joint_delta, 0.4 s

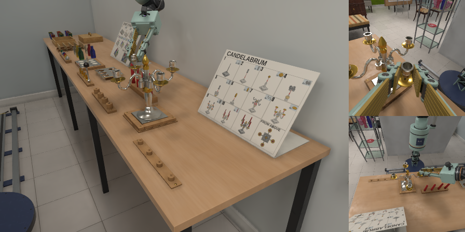R joints -3 65 69 -36 94 152, 813 -159 252, -58 -61 -54, -71 71 -4, 30. Torso joints 220. Base. Camera 420 -1202 507, 43 78 -45, 87 -49 -2

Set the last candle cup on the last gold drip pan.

R499497507497489503470
